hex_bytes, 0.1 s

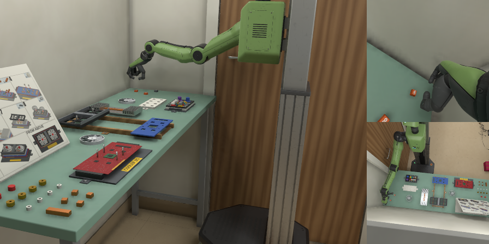R -249 388 2138, 5 99 15, -91 -1 42, 14, tips 17 26 106, 17 68 107, 7 43 74, -10 40 66. Base. Camera 454, 1 28 96, 100 -3 0

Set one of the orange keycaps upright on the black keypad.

7F88037FA7FB7EF7F1D9E800800800800800800800800800800800800800800800
